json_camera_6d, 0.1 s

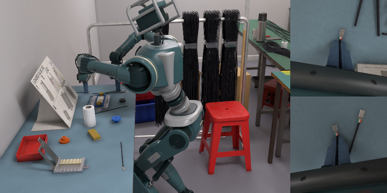R -167 -45 2178, 4 92 39, 42 34 -84, 3. L -364 -34 2173, 4 92 39, -9 39 -91, 2. Base. Camera 1598, -4 -92 -39
{"right": {"position": [-0.167, -0.045, 2.178], "rotation": [0.908, -0.197, 0.369, 0.417, 0.339, -0.843], "gripper": 0.003}, "left": {"position": [-0.364, -0.034, 2.173], "rotation": [0.995, -0.002, -0.099, -0.090, 0.394, -0.915], "gripper": 0.002}, "base": [0.000, 0.000, 0.000]}

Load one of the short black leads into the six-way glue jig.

{"right": {"position": [-0.167, -0.052, 2.175], "rotation": [0.908, -0.197, 0.369, 0.416, 0.339, -0.844], "gripper": 0.000}, "left": {"position": [-0.365, -0.038, 2.171], "rotation": [0.995, -0.002, -0.100, -0.091, 0.389, -0.917], "gripper": 0.000}, "base": [0.000, 0.000, 0.000]}
